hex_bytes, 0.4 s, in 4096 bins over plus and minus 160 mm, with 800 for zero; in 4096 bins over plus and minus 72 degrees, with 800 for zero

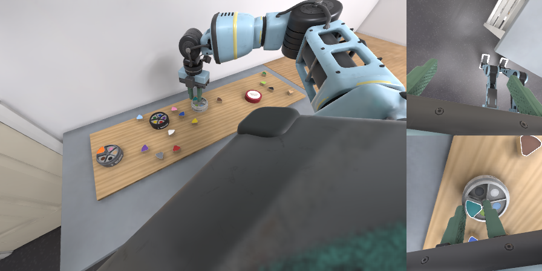R -35 389 487, 1 100 0, 91 -1 -41, 28. L -386 250 -142, 1 100 0, 70 0 72, 110. Base. Head -46 54. Camera 1248, 0 81 58, 100 0 0

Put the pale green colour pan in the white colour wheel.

8828846C1801800839AE8800800800800800800000800800800800800
